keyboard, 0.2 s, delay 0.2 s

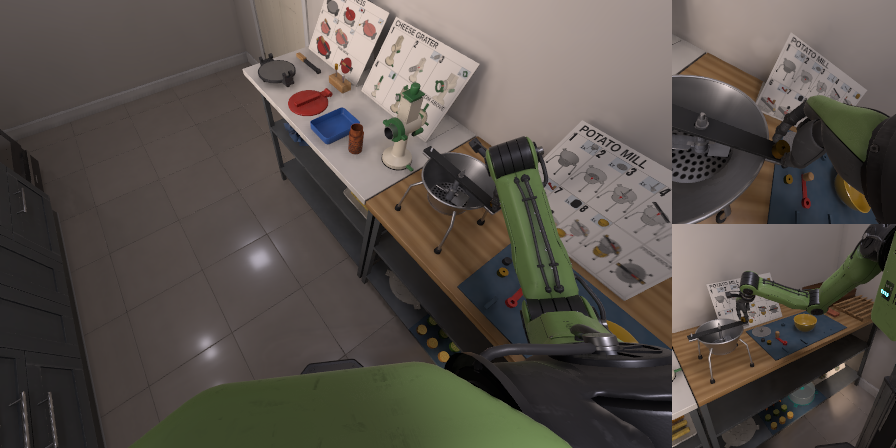R 406 559 413, 0 100 1, 93 0 36, 3, tips 1 32 124, 28 56 125, 7 44 70, -10 41 61. Base. Camera 1633, 0 85 52, 100 0 0

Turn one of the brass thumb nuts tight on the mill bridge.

> x3 thumb 3 -1 0 index -2 1 0
